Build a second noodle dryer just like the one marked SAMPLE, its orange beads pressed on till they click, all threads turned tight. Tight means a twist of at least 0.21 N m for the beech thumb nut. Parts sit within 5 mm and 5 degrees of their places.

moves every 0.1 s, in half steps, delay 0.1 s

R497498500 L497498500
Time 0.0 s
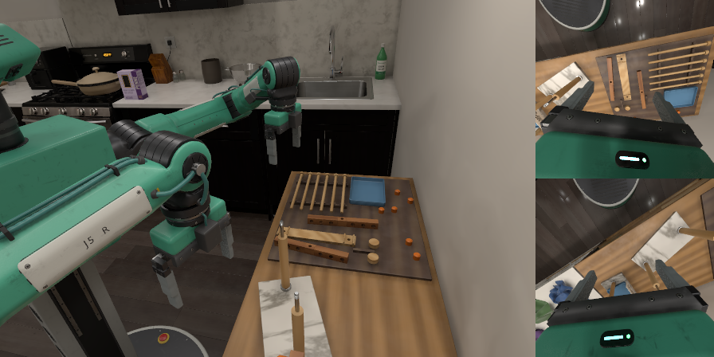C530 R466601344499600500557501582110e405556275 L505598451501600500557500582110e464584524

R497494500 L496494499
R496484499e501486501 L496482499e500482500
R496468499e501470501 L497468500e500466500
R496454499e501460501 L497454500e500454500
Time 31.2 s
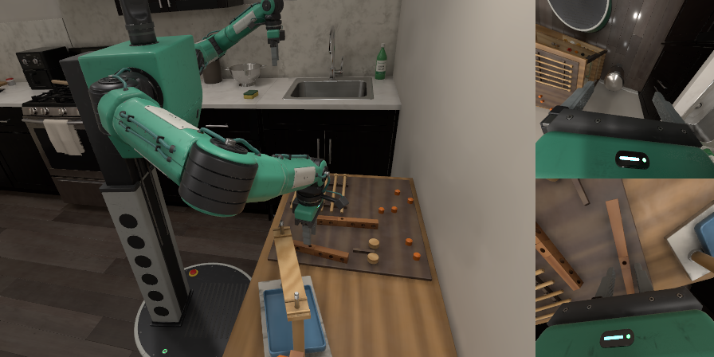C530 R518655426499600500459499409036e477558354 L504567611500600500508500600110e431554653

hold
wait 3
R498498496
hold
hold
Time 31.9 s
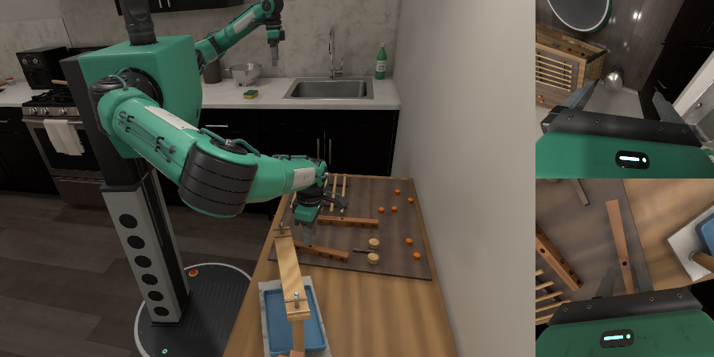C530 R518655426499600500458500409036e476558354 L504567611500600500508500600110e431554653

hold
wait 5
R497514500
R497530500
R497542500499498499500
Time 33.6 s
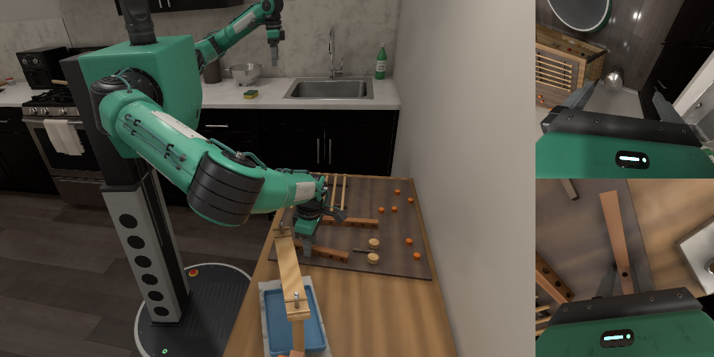C530 R517666426500600499459499409036e478564357 L504567611500600500508500600110e431554653

R499500499
hold
hold
hold
R499486499500502500500
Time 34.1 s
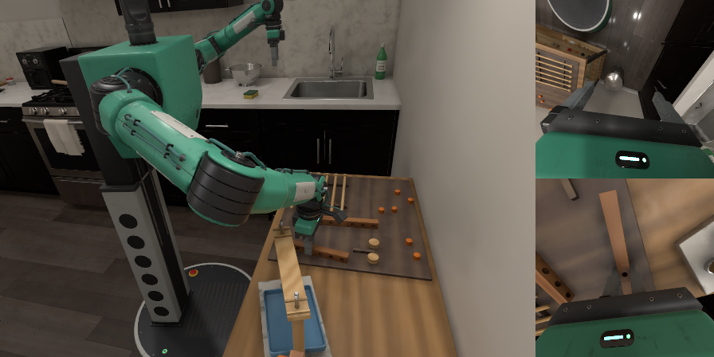C530 R517666426500600499459499409019e478564357 L504567611500600500508500600110e431554653

R497468495500504500500e497482495
R498448482501514499500e483468480
R494434468501526499500
R493420448500542500500
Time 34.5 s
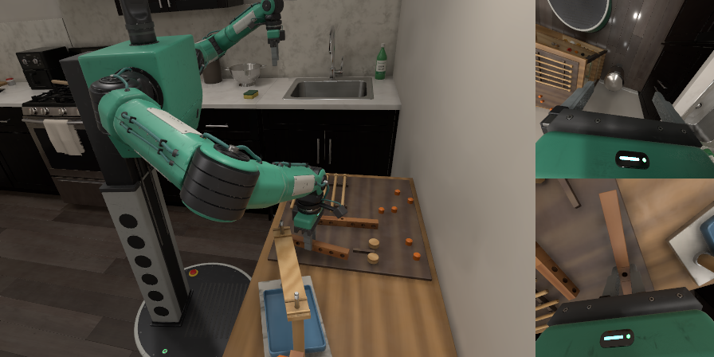C530 R517659424500600500453500412019e476561355 L504567611500600500508500600110e431554653

R490412433500556500500
R490406421500566500500
R490406418500570500500e425460452 Le503492500
R491408417501572501500e425466458
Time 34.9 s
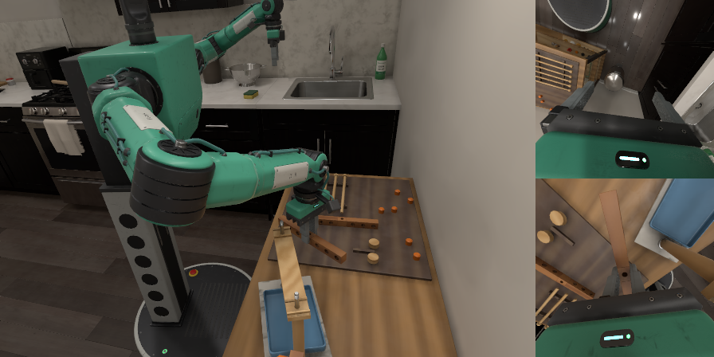C530 R515638408500600500417500444019e459551341 L503567611500600500508500600110e431554653

R489410416500574503500e424470462 Le501490501
R489414413499574501500e424476468
R489416413499576499500e429482474
R491424414500576500500
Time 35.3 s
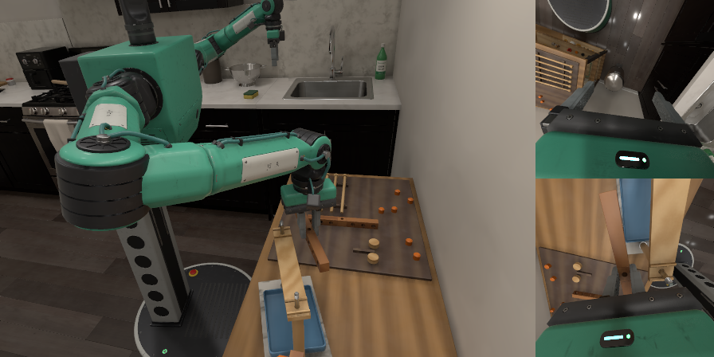C530 R513619390500600500400500496019e442546334 L504567610500600500508500600110e431554653

R489434413500576500500
R488450411499576501500
R489462410499576501500
R491474411500574500500
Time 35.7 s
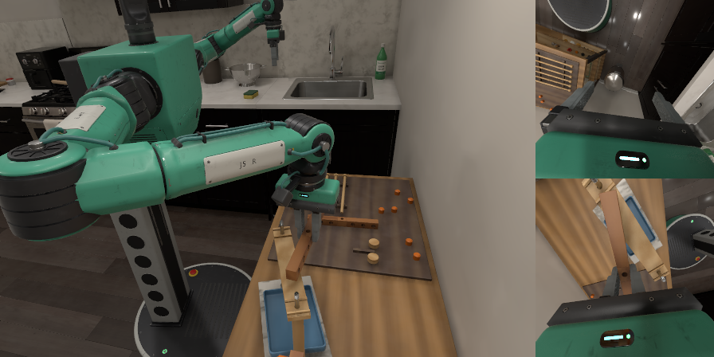C530 R511608372499600500413499549019e429546331 L504567610501600500508500600110e431553653

R489482413499574499500
R488486411499576499500
R488490411500576500500
R491492417500572500500
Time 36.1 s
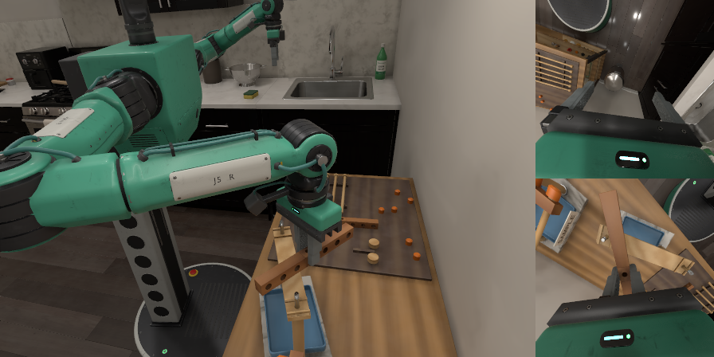C530 R509606353499600500452500588019e420548329 L504567610500600500508500600110e431553653

R491494425500564500500
R492496442499550501500
R492496461499534501500
R496496480499518499500
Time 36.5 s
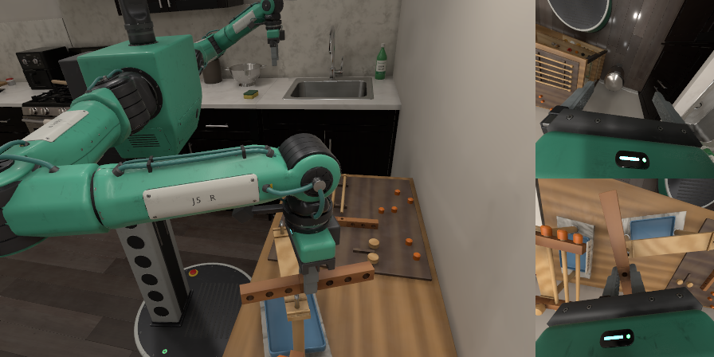C530 R508605340498600500488500599019e417548329 L504567610500600500508500600110e431553653

hold
hold
hold
hold
hold
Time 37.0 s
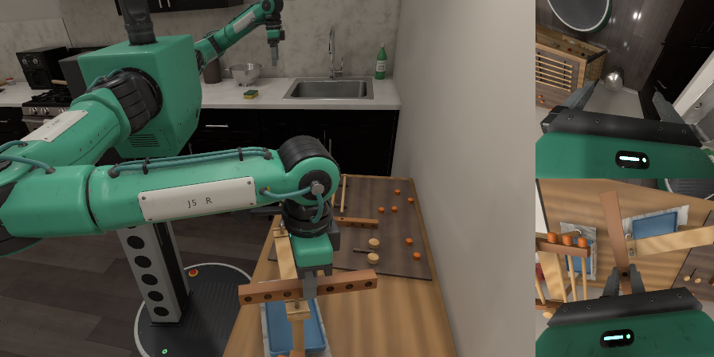C530 R508605340499600500491500600019e416549329 L504567610500600500508500600110e431553653

R497498503
hold
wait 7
R492500506501500501500
R485502511503500503500
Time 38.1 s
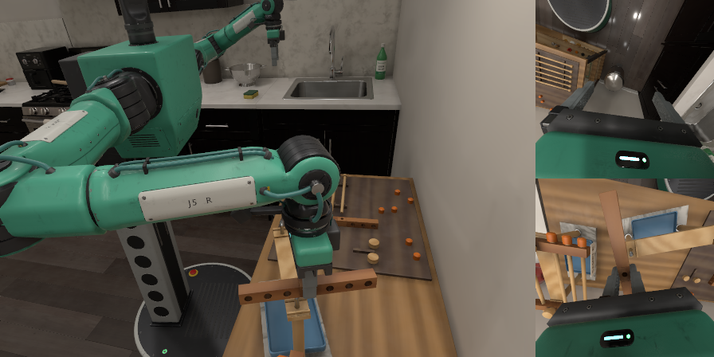C530 R507605340499600500491500600019e416549329 L504567610500600500508500600110e431553653

R482506514503500505500
R480510514505500507500
R484514512
R488516508503500503500
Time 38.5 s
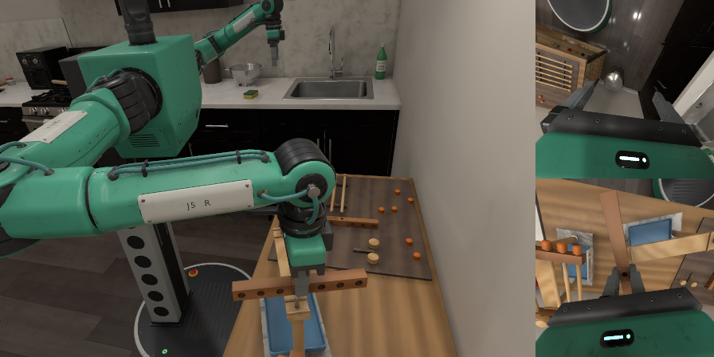C530 R504607343495600503491497600019e415549329 L504567610500600500508500600110e431553653

R493518505
R497520500
R500518500
R499516501
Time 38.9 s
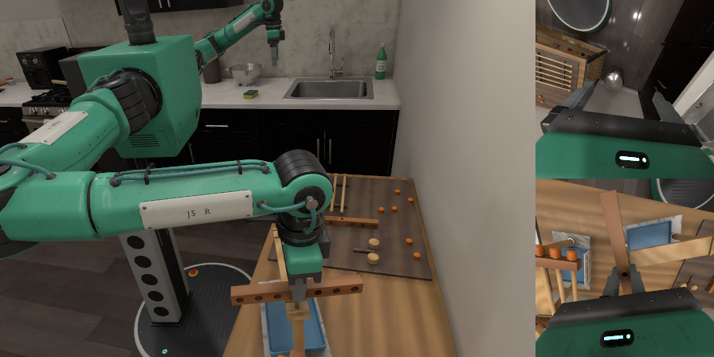C530 R504612343494600503491496599019e415549329 L504567610500600500508500600110e431553653

R497512500
R497508500
hold
hold
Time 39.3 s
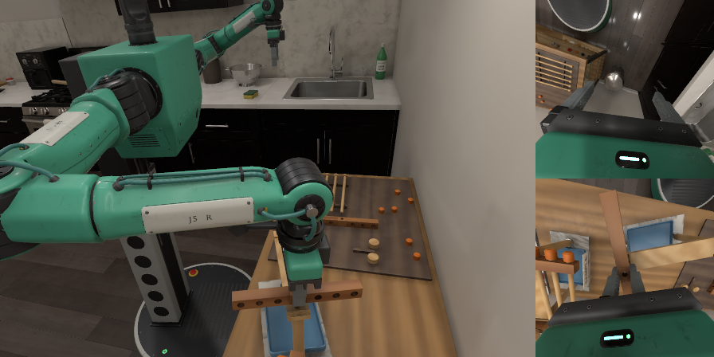C530 R503614343494600503491496599019e415550329 L504567610500600500508500600110e431553653

hold
R499504501499500499500
R499510501497500497500
R497514500497500495500
R499514499497500495500
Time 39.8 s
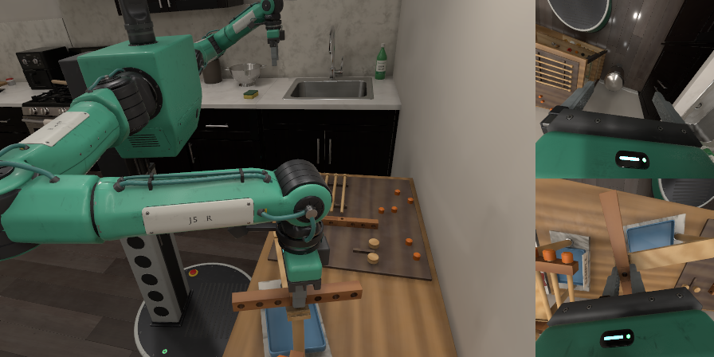C530 R503615344495600502491497600019e414550329 L504567610500600500508500600110e431553653

R497514500
R499512501497500497500
R499508501
R497504500
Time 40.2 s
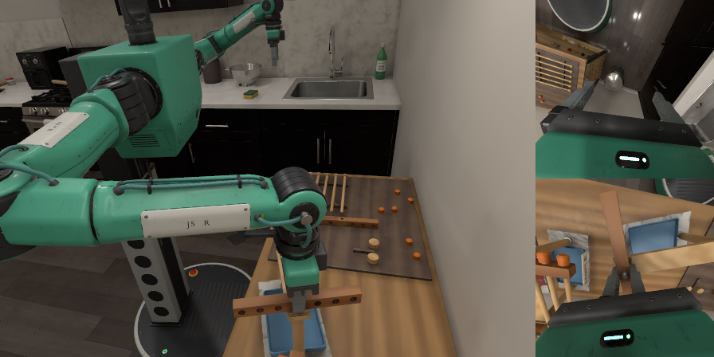C530 R503619344498600500491500600019e414550329 L504567610500600500508500600110e431553653

hold
hold
R497500500500500500515
hold
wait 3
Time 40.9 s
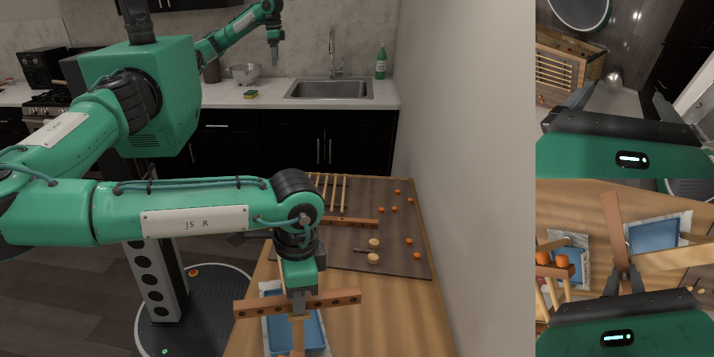C530 R503619344499600500491500600019e413550329 L504567610500600500508500600110e431553653

hold
hold
hold
R499492501
R500478503
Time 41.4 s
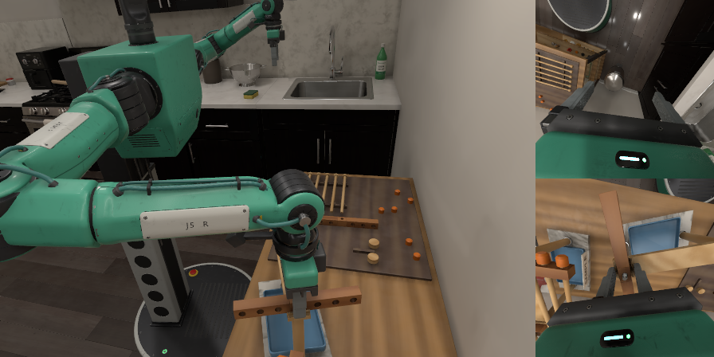C530 R503619344498600500491500600034e413550329 L504567610500600500508500600110e431553653

R504464514
R509454529500502500500
R517462553500504500503e533484502 Le501498501
R527478578500506500500e553480507
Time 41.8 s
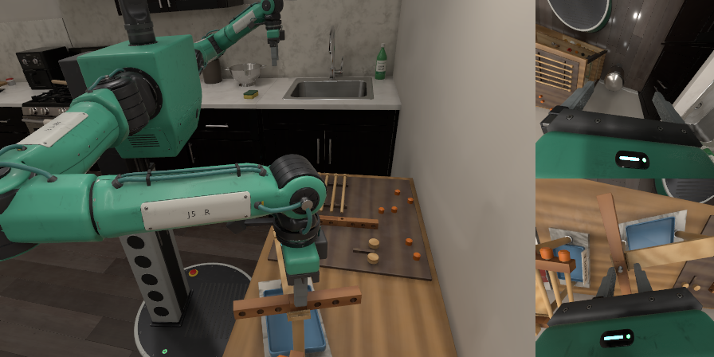C530 R505612348498600500492500600035e416549329 L503567610500600500508500600110e431553653

R536502599500508500500e570482509
R538526608500508500500e580488512
R539542612500508500500
R539550612501508499500
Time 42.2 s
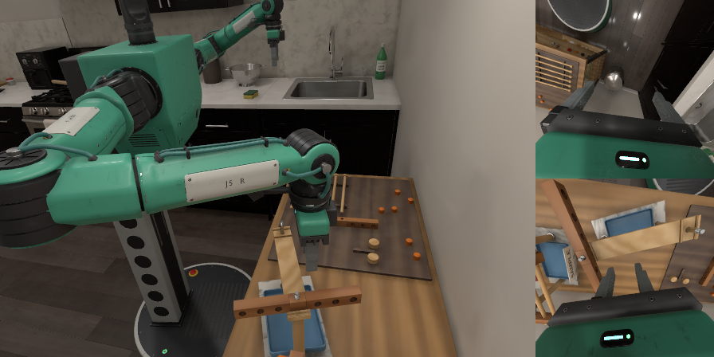C530 R512613365498600499496500600037e428546331 L504567611500600500508500600110e431553653

R539550612501510499500
R538550611501510499500e604502539
R540550611501508499500e606504546
R540550611501508499500e605508553
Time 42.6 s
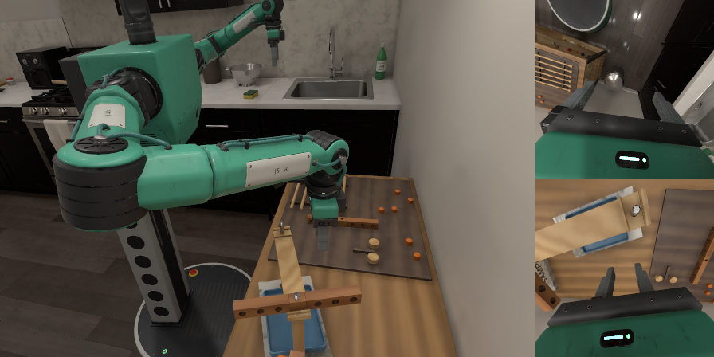C530 R522625392498600499504501600037e454546339 L504567610500600500508500600110e431553653

R539550610501508499500
R539550610501508499500
R539550610501510499500
R538550611501510499500e593530582
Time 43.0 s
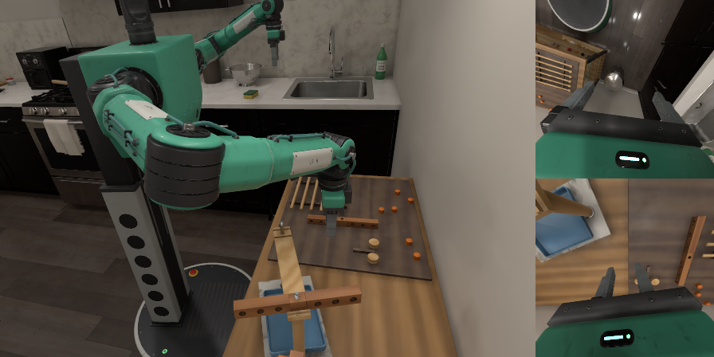C530 R531636415498600500510501599037e475551352 L504567611500600500508500600110e431554653

R539550610500508497500e587528588
R539550610500508497500e579532592
R537548605501508499500e569540594
R536544599501508499500e558536589
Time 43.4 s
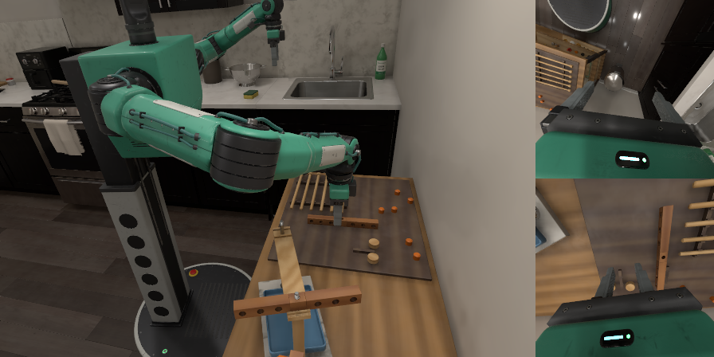C530 R539646435499600499516501599037e488556366 L504567611500600500508500600110e431554653

R529538585501506499500
R521528561501506499500
R513516536
hold
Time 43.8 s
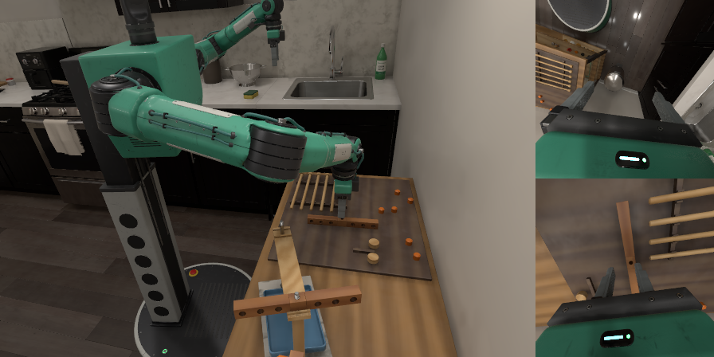C530 R546654454499600499522501598037e499563384 L504567611500600500508500600110e431554653

R499500501
hold
hold
hold
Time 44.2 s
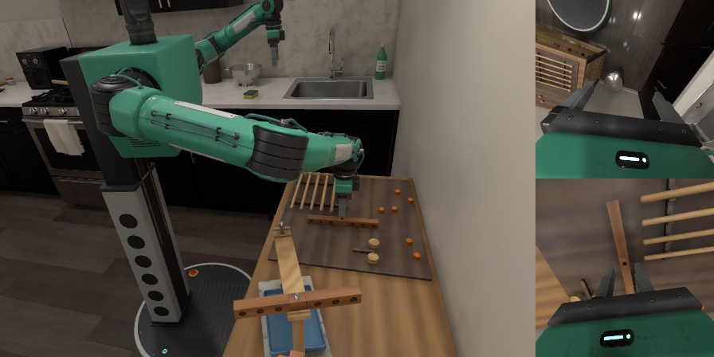C530 R546655455499600500522500598037e499564384 L504567611501600500508500600110e431554653

hold
R498498496
hold
R498498496
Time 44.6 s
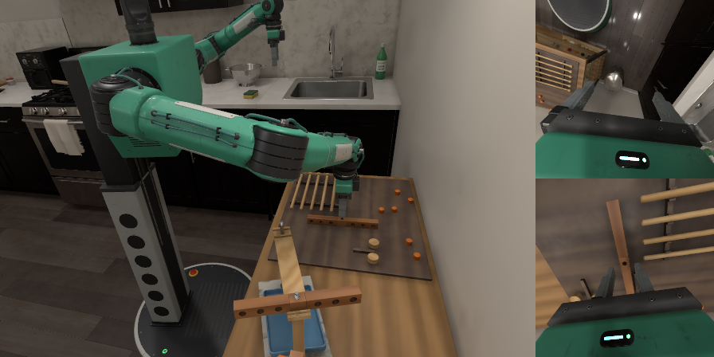C530 R546655455499600500521500598037e499564384 L504567611500600500508500600110e431554653

hold
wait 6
R497514497
R499530499
R499542499
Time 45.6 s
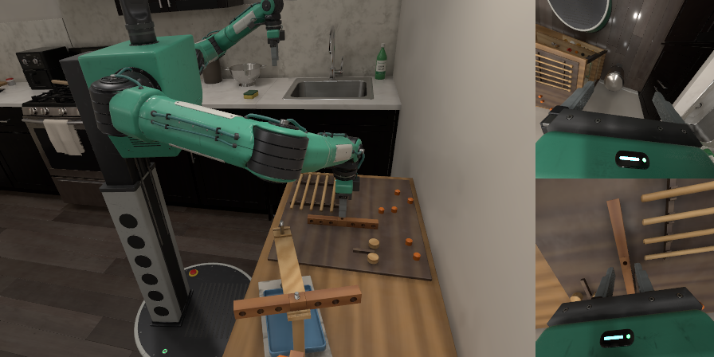C530 R546657455499600500521501598037e499566385 L504567611500600500508500600110e431554653

R500542500
R499536499
R499522499e502510510
R497512497
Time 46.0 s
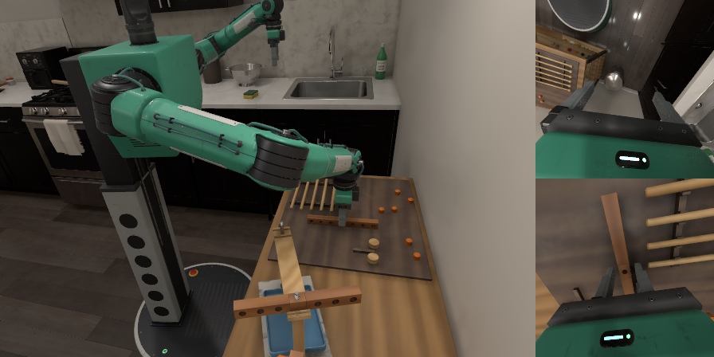C530 R547665455499600500522501598037e499570387 L504567611500600500508500600110e431554653

hold
hold
R499498499500500500463
hold
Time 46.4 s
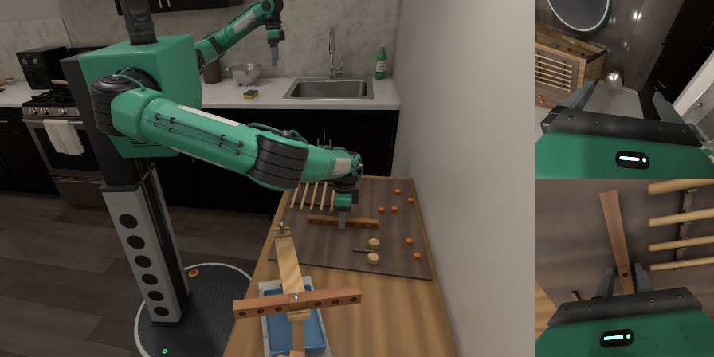C530 R547666455499600500521500598037e499570387 L504567611500600500508500600110e431554653

hold
hold
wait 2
R497484497
R494468495
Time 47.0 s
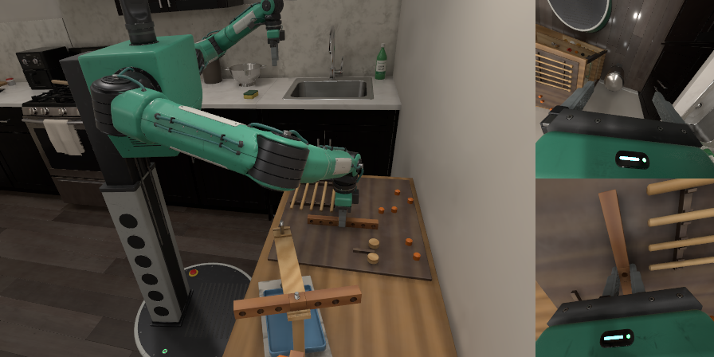C530 R547666455499600500521501598019e499570387 L504567611500600500508500600110e431554653

R488452484500498500500
R478442467500496500500
R469432448500494500500e477456445
R457428435500492500500e466450433
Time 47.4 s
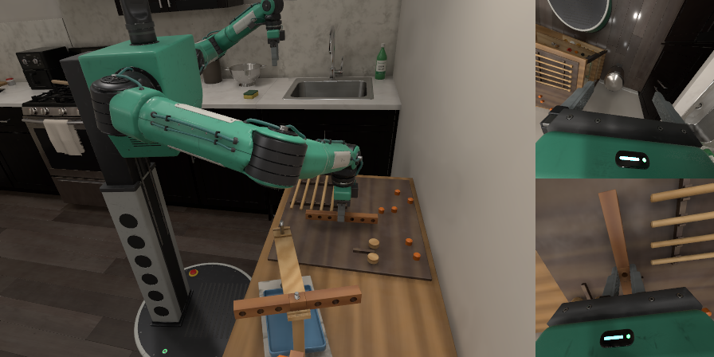C530 R544656450500600499519501598019e496562378 L504567611500600500508500600110e431554653

R450424424500490500500e451448419
R447422418500490503500e441450416
R446422417500490503500e437454420
R446424417499488501500e429460423
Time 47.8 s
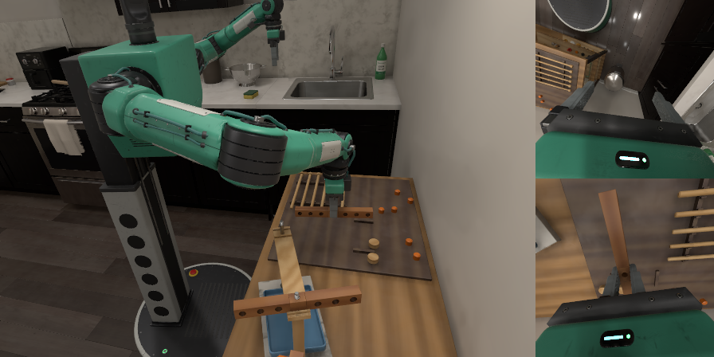C530 R534640435500600500513500599019e483552361 L503567611500600500508500600110e431554653

R444424415500488500500e422462425 Le501492501
R446424417500490500500
R444424415499490501500
R446424417499488501500
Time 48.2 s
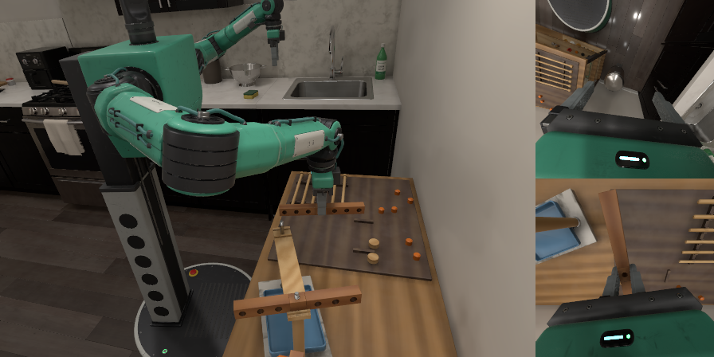C530 R524626420500600500506500600019e470546349 L504567611500600500508500600110e431554653

R447426415499488501500
R445430414500490503500
R446442417501490501500
R449456422500490500500
